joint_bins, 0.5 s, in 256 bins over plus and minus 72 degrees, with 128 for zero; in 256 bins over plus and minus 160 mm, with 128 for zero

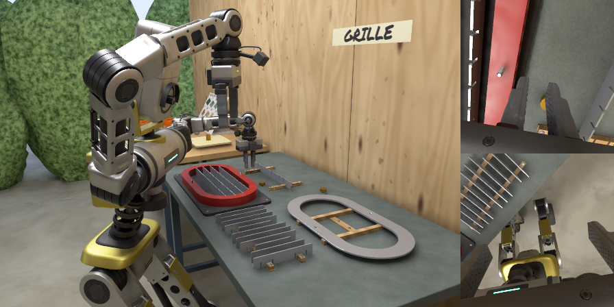R joints 160 28 -115 88 -31 107 -126, 315 -131 424, 0 0 -100, 0 -100 0, 110. L joints 96 110 -91 103 -91 95 117, 250 561 85, 0 0 -100, 83 55 -1, 21. Torso joints 347. Base. Camera 495 -958 569, -21 94 -27, 98 20 -4

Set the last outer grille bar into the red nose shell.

128 128 128 128 128 128 128 255 125 96 123 79 130 120 111 48 127 128 128 128
